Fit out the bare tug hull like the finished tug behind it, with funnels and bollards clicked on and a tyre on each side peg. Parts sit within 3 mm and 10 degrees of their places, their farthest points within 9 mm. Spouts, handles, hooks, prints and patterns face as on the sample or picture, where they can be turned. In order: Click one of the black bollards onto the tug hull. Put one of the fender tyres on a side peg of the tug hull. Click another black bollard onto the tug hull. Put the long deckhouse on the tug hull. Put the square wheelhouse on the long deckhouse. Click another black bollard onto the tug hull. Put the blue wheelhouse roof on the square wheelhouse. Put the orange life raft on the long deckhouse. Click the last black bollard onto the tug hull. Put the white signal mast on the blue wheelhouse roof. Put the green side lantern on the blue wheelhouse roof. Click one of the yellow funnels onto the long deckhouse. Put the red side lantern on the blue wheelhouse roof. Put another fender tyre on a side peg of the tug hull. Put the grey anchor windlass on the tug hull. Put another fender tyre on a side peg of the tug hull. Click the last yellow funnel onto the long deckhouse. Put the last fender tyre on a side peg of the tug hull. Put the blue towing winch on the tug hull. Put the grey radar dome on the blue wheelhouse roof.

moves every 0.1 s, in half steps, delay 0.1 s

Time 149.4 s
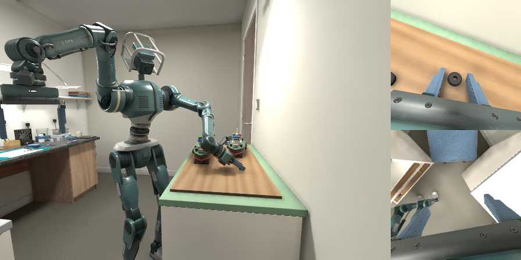C508 R390522370500600500438500421110e409434435 L560579467582557504504500400034e513507528

hold
hold
hold
hold
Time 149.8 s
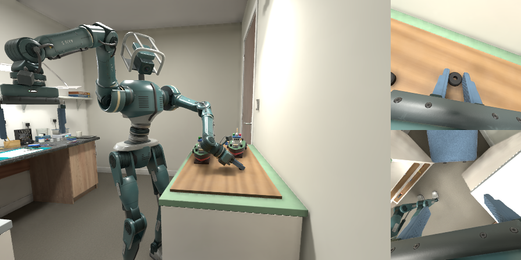C508 R390522370500600500438500421110e409434435 L560579467582557504504500400027e513507528

hold
hold
hold
L496484507502500506500
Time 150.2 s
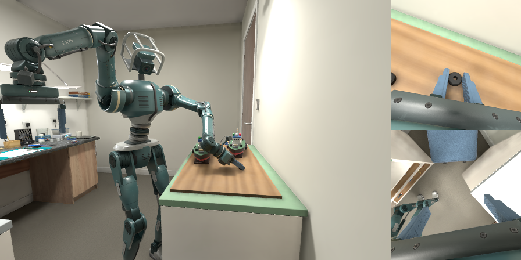C508 R390522370500600500438500421110e409434435 L560579467582557504504500400027e513507528

L489468520504498515500
L478470541509496535500
L468484558512496553500e547452554
L463488564514496562500
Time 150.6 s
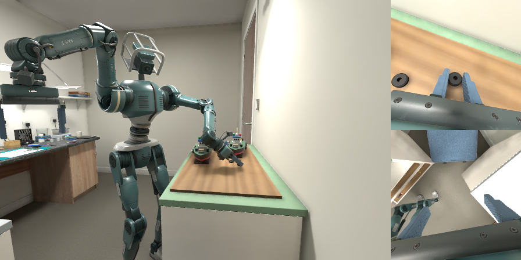C508 R390522370500600500438500421110e409435435 L556574473571571507505505400027e521498536

L462490560513496565500
L465492555513498565500
L466494552511498565500
L466494552512498567500
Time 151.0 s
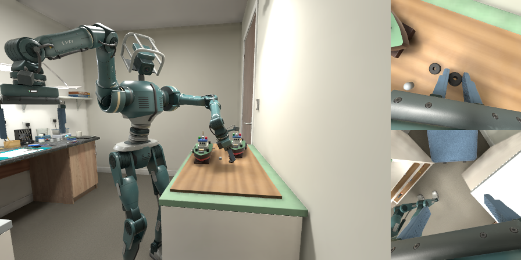C508 R390522370500600500438500421110e409435435 L549572483537592515502515401027e526495545

L466492552509498566500
L466492552507498566500
L465490555505498567500
L462490560505498565500
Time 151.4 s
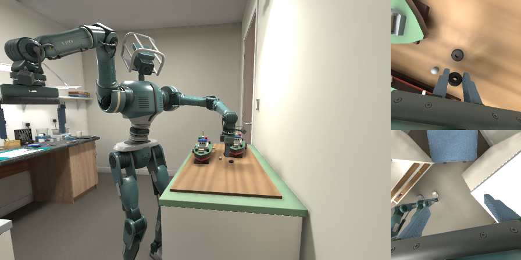C508 R390522370500600500438500421110e409435435 L541570496484596521493520402027e529499554

L461490562502498562500
L464502551502498547500
L469512533502498531500
L481512515502500514500
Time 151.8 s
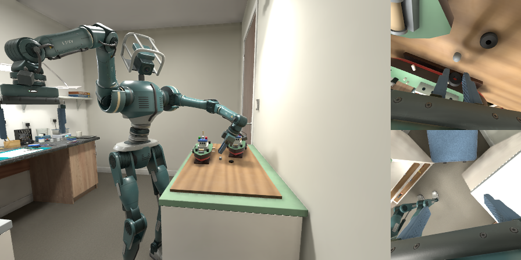C508 R390522370500600500438500421110e409435435 L534569507448583522487517402027e529504560

hold
L500502500500500500500
hold
L500500500
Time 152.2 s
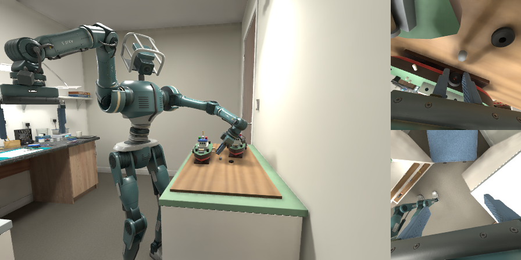C508 R390522370500600500438500421110e409435435 L532570508445580522486517402027e529505560

L496500501
L492502502499500498500
L488502503
L485500504
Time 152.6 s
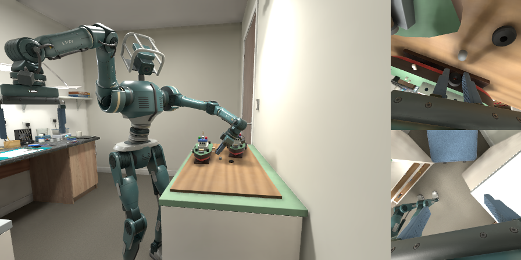C508 R390522370500600500438500421110e409435435 L531570508445581522486517402027e530505562

L478500504
L476500504
L484500502
hold
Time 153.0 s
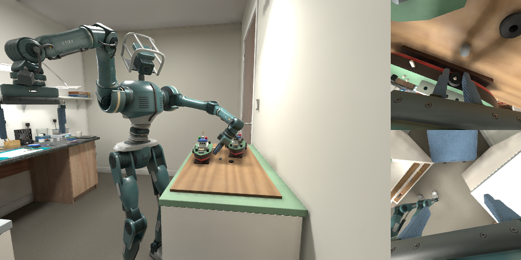C508 R390522370500600500438500421110e409435435 L527570509446581522486517402027e530505564

hold
hold
L500500500500502500510
L500500500500502500507
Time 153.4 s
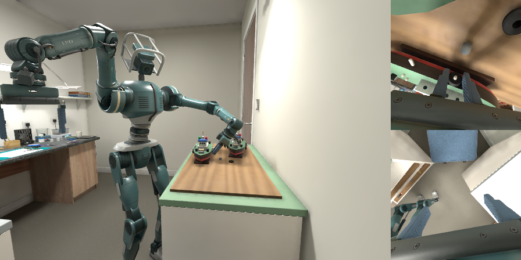C508 R390522370500600500438500421110e409435435 L527570509446581522486517402027e530505564

hold
hold
L506490498500500500508
L517472493
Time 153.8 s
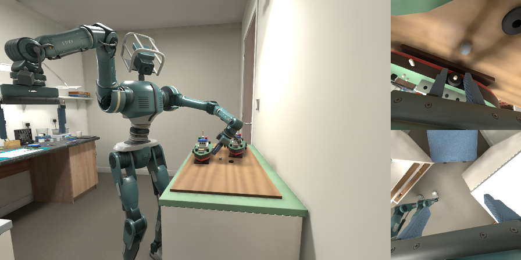C508 R390522370500600500438500421110e409435435 L527570509446581522485517403039e530504564

L523446492500498500500
L518422497501496498500
L515420525502492493493
L519440563505486488500
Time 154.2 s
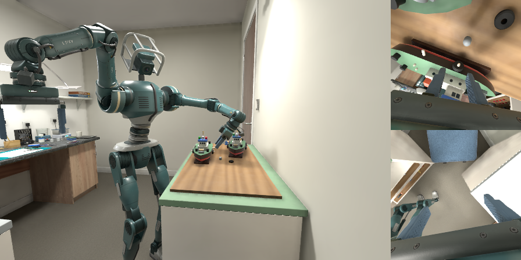C508 R390522369500600500438500421110e409435435 L531556510447582521489518402042e532498567

L527466594509480485500
L530486606508478483500
L529496608508476483500
L528500606509474481500
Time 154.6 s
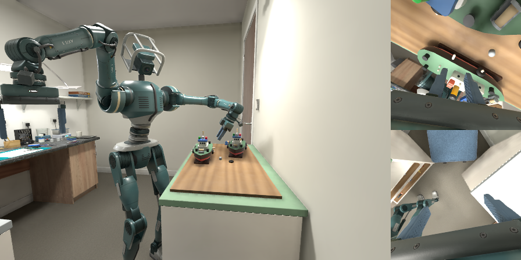C508 R390522370500600500438500421110e409435435 L536551528453586519504523403035e532494583

L532504605509472481500
L535504602507470480500
L539504599507470480500e468482583
L542502595505470480500
